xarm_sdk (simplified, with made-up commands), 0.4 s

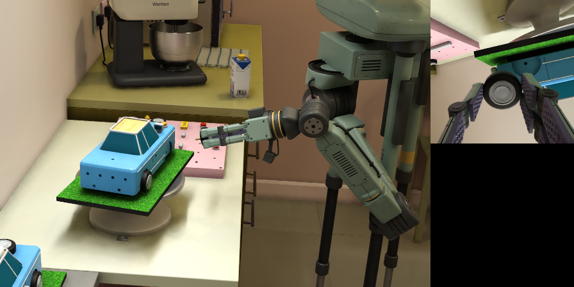R 605 163 1026, 82 -47 -31, 55 81 22, 45. Base. Camera 1088 1668 1662, -29 -88 -38, -96 29 5
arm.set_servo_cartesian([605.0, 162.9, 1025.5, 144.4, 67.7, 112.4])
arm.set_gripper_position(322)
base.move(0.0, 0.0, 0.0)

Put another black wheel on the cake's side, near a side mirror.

arm.set_servo_cartesian([652.6, 192.3, 998.9, 99.5, 75.2, 67.7])
arm.set_gripper_position(258)
base.move(0.0, 0.1, 0.0)
